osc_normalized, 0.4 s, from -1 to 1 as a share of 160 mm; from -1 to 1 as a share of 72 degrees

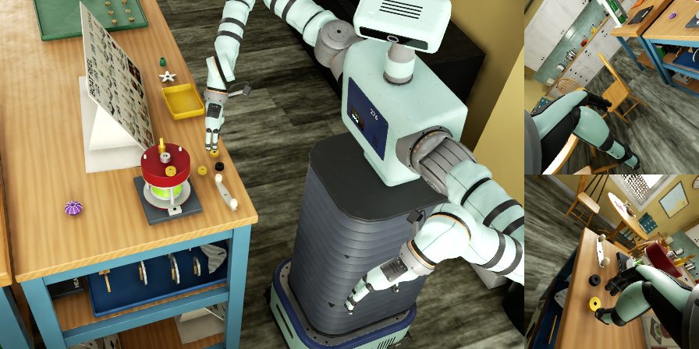R 417 -230 51, 0 0 -100, 58 81 0, 32, tips 13 17 104, 20 62 106, 6 62 106. L 356 448 249, 0 0 -100, -100 0 0, 81, tips 13 10 103, 18 -89 104, 3 -90 105. Base. Camera 841 877 1188, -32 -61 -73, -92 39 8

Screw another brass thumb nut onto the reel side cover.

[-0.008, 0.004, -0.195, 0.000, 0.000, 0.000, 0.37, 0.002, 0.031, 0.006, 0.000, -0.029, 0.000, 0.000, -0.037, 0.000, 0.000, 0.000, 0.000, 0.000, 0.000, 0.000, -1.00, 0.000, 0.000, 0.000, 0.000, 0.000, 0.000, 0.000, 0.000, 0.000, 0.000, 0.000, 0.000]
